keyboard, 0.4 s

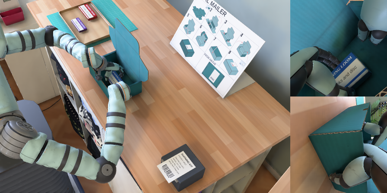R -70 1089 893, 48 85 23, -47 2 88, 5, tips 11 31 104, 17 48 104, 3 49 104. L -137 1088 984, 0 100 0, -85 0 -53, 51, tips 12 -7 104, 17 -71 105, 3 -71 105. Base. Camera 1108, 0 78 63, 100 0 0

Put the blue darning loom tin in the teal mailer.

R> x5 thumb 0 1 0 index 0 -1 0 L> z5 thumb -1 14 1 index 0 -10 0 middle 0 -7 0
